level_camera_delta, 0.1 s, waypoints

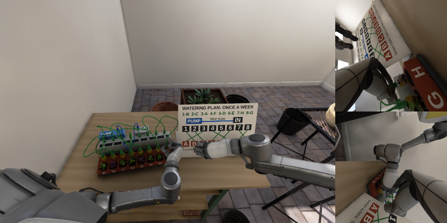R 149 554 359, -38 66 65, -91 -14 -40, 15, tips 15 29 135, 16 73 136, 7 47 80, -11 44 71. L -5 618 424, -53 27 80, -82 6 -57, 0, tips 18 -39 122, 19 -61 123, 7 -48 68, -11 -47 60. Base. Head 24 42. Camera 715, 0 67 74, 100 0 0

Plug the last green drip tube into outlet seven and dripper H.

R500500500501500500501t500499499i500500500m500500500r500500500 L500506502500500500500t505471485i506526484m500499499r500500500 B500500500 E500500
